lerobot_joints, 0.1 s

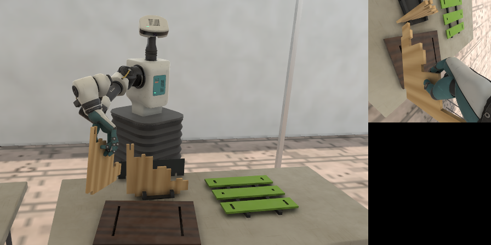R joints 51 56 73 61 -106 -97, 480 -617 294, 33 -45 -83, 26 89 -38, 14, tips 22 51 118, 21 74 126, 4 85 125, -11 46 110, -27 84 111. Torso joints 359. Base. Camera 1501 -1216 746, -68 68 -28, 69 72 5
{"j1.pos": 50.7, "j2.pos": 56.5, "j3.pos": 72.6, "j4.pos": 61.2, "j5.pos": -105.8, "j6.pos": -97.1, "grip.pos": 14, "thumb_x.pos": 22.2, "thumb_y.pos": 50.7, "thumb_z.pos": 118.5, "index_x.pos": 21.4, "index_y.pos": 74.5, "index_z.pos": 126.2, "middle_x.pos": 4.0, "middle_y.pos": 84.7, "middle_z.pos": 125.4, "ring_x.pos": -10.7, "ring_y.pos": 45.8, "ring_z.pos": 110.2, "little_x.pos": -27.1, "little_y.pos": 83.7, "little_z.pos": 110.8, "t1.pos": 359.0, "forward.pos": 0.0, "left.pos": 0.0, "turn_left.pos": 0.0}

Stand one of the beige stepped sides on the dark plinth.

{"j1.pos": 50.7, "j2.pos": 56.5, "j3.pos": 72.8, "j4.pos": 61.3, "j5.pos": -105.8, "j6.pos": -97.0, "grip.pos": 0, "thumb_x.pos": 13.0, "thumb_y.pos": 66.9, "thumb_z.pos": 108.5, "index_x.pos": 21.8, "index_y.pos": 57.8, "index_z.pos": 122.3, "middle_x.pos": 4.0, "middle_y.pos": 84.8, "middle_z.pos": 125.4, "ring_x.pos": -10.0, "ring_y.pos": 38.1, "ring_z.pos": 104.3, "little_x.pos": -26.9, "little_y.pos": 83.9, "little_z.pos": 110.9, "t1.pos": 359.0, "forward.pos": -8.6, "left.pos": -31.9, "turn_left.pos": 3.0}
